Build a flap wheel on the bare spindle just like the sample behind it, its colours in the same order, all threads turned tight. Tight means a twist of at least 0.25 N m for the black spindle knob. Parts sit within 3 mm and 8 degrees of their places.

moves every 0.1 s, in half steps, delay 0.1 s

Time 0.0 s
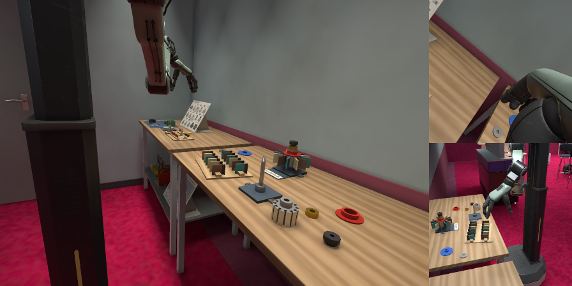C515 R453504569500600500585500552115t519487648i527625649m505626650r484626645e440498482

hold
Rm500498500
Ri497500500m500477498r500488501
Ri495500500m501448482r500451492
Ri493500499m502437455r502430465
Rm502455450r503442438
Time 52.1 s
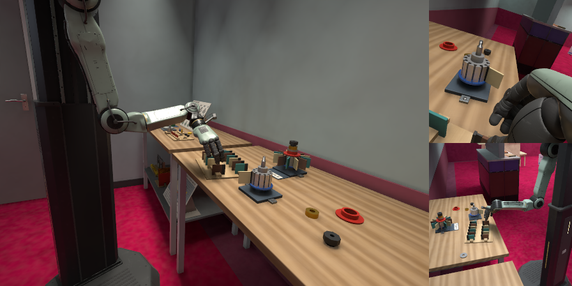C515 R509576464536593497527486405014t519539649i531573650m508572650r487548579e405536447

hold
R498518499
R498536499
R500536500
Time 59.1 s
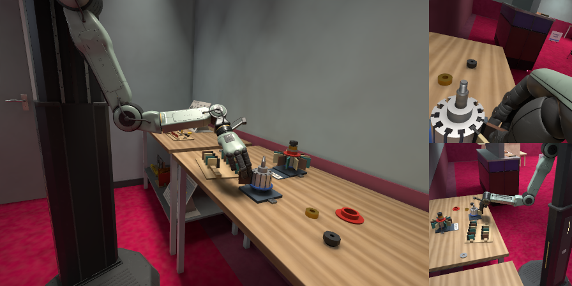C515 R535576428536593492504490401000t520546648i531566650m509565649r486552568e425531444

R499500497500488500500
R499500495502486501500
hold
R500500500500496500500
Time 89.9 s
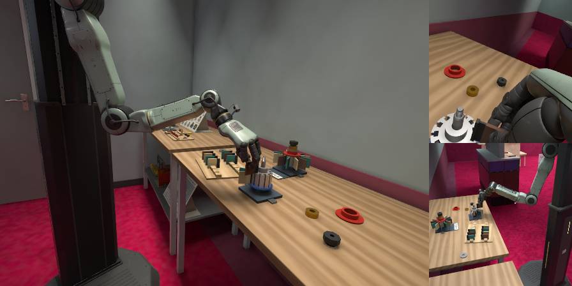C515 R537563420532594511553492415000t520546648i531565650m509565650r487552568e416534436

R500510500
R500508500
hold
hold
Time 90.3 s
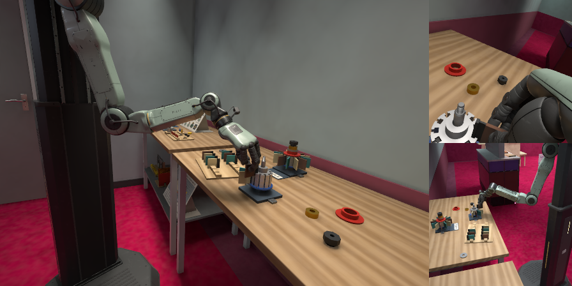C515 R537565420532594511553492415000t520546648i531565650m509565650r487552568e416535436

hold
hold
R500516500
R500534500
R498542499
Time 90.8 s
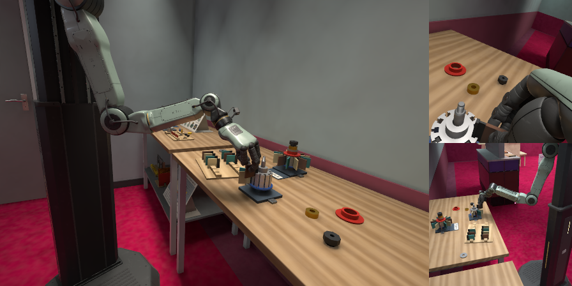C515 R537568420532594511553492415000t520546648i531565650m509565650r487552568e415535436

R498540499
R496528502500504500500
R497514505500512500500
R495506513500520500500
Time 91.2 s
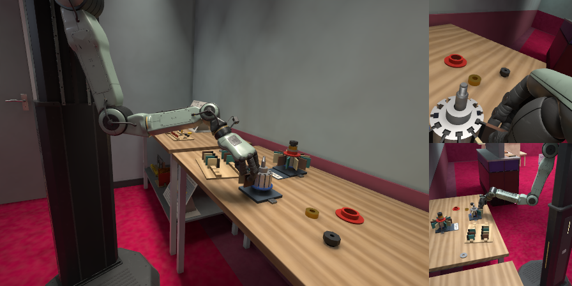C515 R537575420532594510551492414000t520546648i531565650m509565650r487552568e414535437

R491502518500528500500
R490502520500534500500
R492500521499534502500
R494500522501534503500
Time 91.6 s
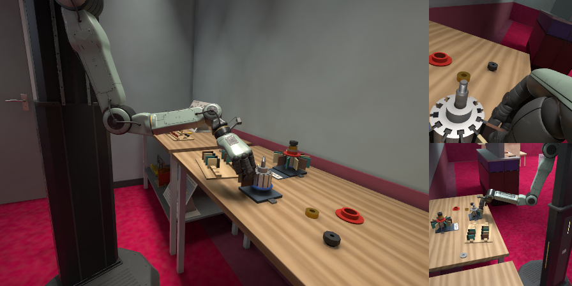C515 R535576424534594503530492405000t520546648i531565650m509565650r487552568e419534440

R497500521502534501500
R497500521500532500500
R498500520499526502500
R499500509499510502500
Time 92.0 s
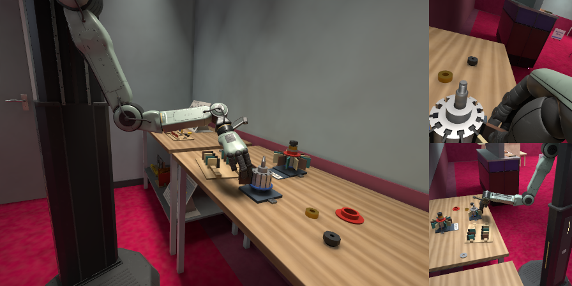C515 R534576428534594494505492400000t520546648i531565650m509565650r487552568e426531444

R500500500500492500500
R500500496502486501500
R500500496502486501500
R499500497500492500500
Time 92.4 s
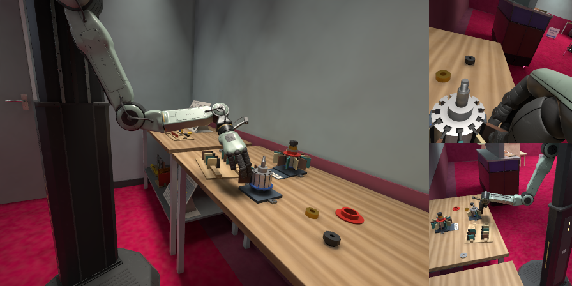C515 R534576428533594496509492401000t520546648i531565650m509565650r487552568e424532443

hold
hold
Rt502510497i498494498m499495498
Rt501503499i499498499m500498499
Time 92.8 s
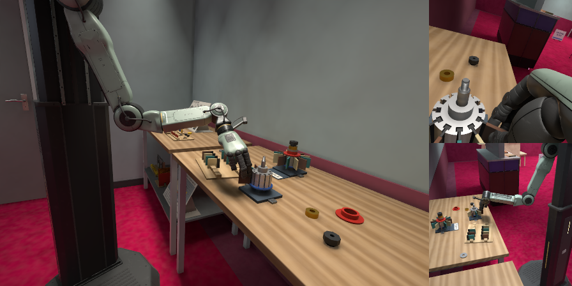C515 R534576428534594496511492401000t520546648i531565650m509565650r487552568e423532443

R500500500t500499500i501500500m500501500
Ri500501500
Ri500501500m500501500
Rt500499500i500501500m500501500
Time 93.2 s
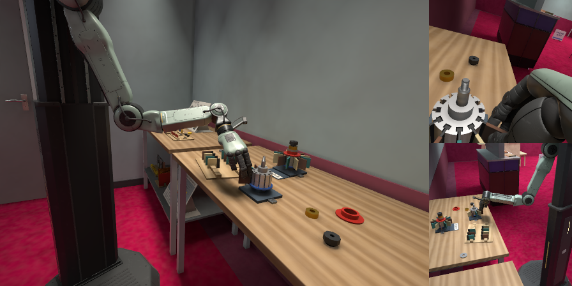C515 R534576428534594496511492401004t520544648i531567650m509566650r487552568e423532443

Rt500497500i500503500m500503500
Rt500494500i500507500m500506500r500498503
Rt500496500i500505500r500497507
Rt499498500i500503500r500497508
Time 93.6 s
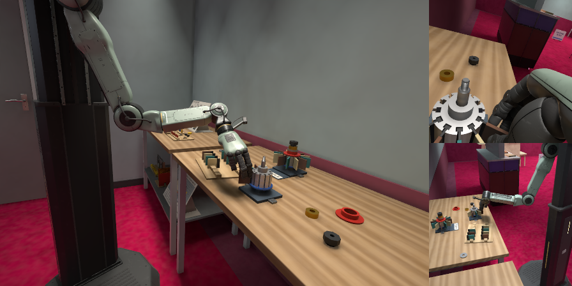C515 R534576428534594496511492401014t520539648i531572650m509572650r487550571e423532443

R500496500t499501500m499501500r500499507
R500480500r500500505
R500460504r500500503
R498448522500498500500
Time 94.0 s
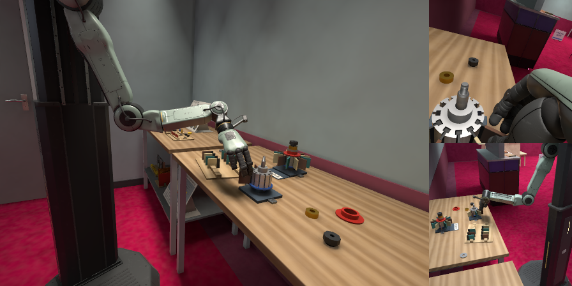C515 R534571428534594497511492401014t519540648i531573650m508573650r487549579e424532443

R496450546
R493470573497496501500
R492494591497494501500
R491508600498494499500
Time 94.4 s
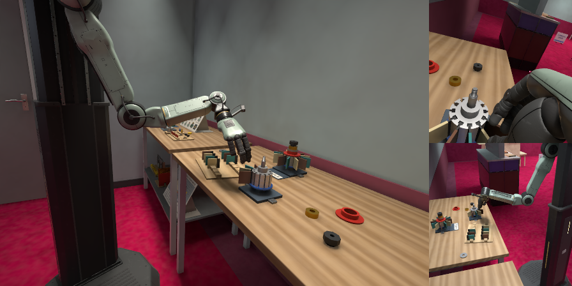C515 R533564443534594496514491401014t519540648i531573650m508573650r487549579e425531448

R490514602498494499500r500500501
R490514599498492499500
R491514600498492499500
R491516600498494499500
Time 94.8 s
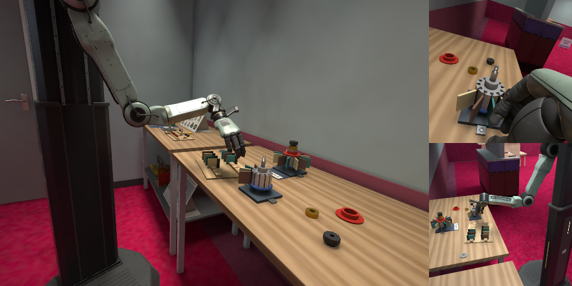C515 R531567466535593496519488403014t519540648i531573650m508573650r487549580e426529456

R491514600500494500500
R491514597500494500500
R490514594500494500500
R490518590500492500500
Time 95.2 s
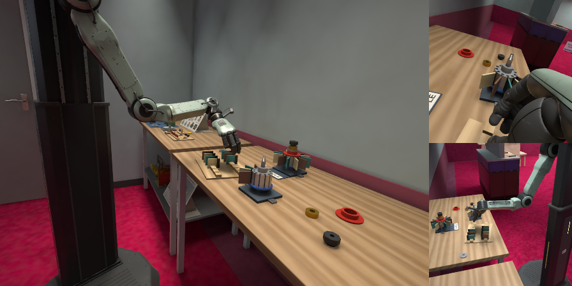C515 R529571488536593496523487404014t519540648i531573650m508573650r487549580e429525466

R492520579500494500500
R494520557500496500500
R497518536
R499512518
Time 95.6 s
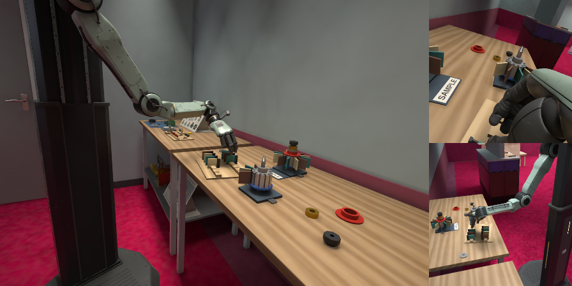C515 R527576501537593496526486404014t519540648i531573650m508573650r487549580e431521474

hold
hold
R499500497500498500500
hold
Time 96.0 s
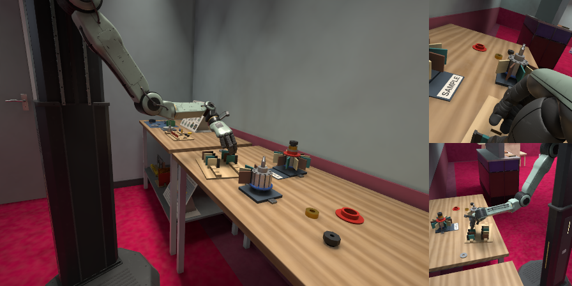C515 R527576502537593497527486405014t519540648i531573650m508573650r487549580e431521474

hold
R500518500
R498534499
R498534499
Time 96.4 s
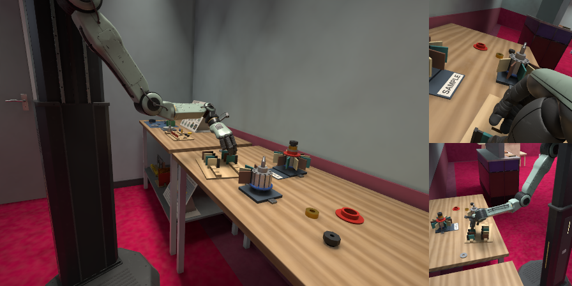C515 R527580502537593497527486405014t519540648i531573650m508573650r487549580e431521474

R500526500
R500516500
hold
hold
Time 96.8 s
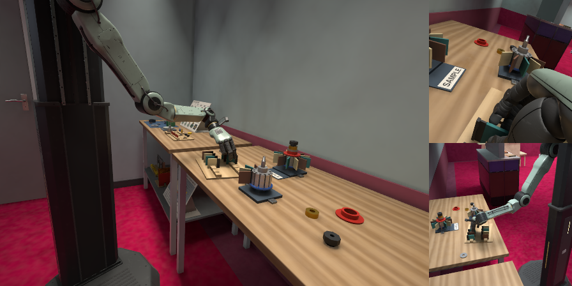C515 R527584502537593497527486405014t519540648i531573650m508573650r487549580e432520475

hold
Rt500501500i500497500m500498500
Rt500504500i500494500m500495500
Ri500493499m500495500
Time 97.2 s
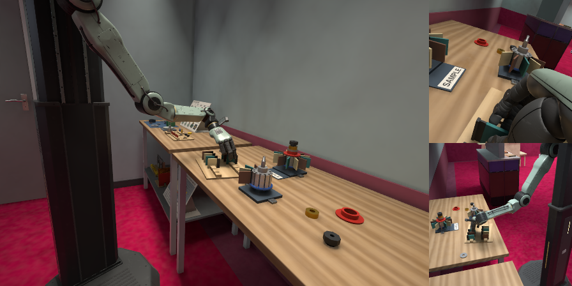C515 R527584502537593497527486405010t519541648i531570651m508571650r487549580e432520475

Rt500504500i499493499m500495500
Rt500504500i499494500m500495500
Rt500499500i499500500m500495500
Rt500503499i499498499m500499499r500500499
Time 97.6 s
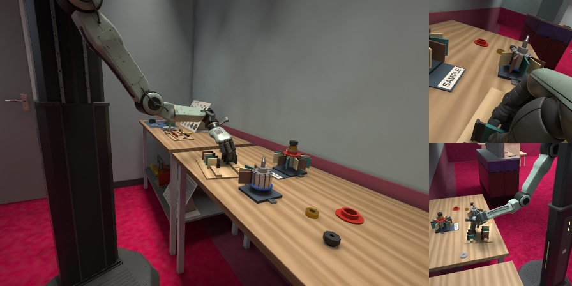C515 R527583502537593497527486405003t519543649i530565650m508564650r487549580e432520475

Rt501510497i499496498m500498498r500500497
Rt502516495i499494498m500496497r500500496
Ri499493497m499495497r500500496
Rt501514495i499492497m499493497r500500497
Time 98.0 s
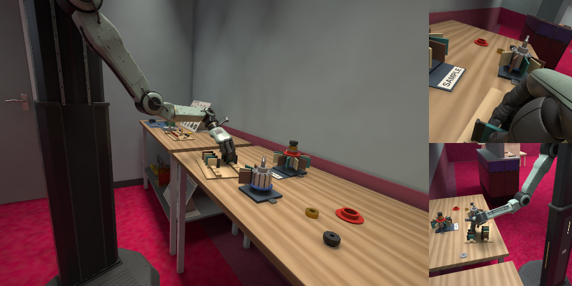C515 R527584502537593497527486405000t520545648i531565650m508565650r487549576e432520475

R500496500r500500497
R500492500i498492497r500500497
R500476500r500501497
R500460496r500501497
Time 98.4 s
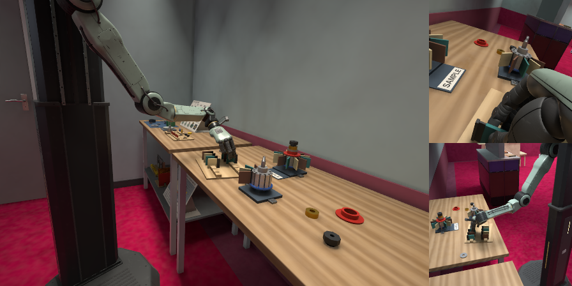C515 R527581502537593497527486405000t519545648i531565650m508565650r487549572e431521474

R504448474500498500500
R506444448500494500500r500501497
R509452424502492501500
R512462407502490501500
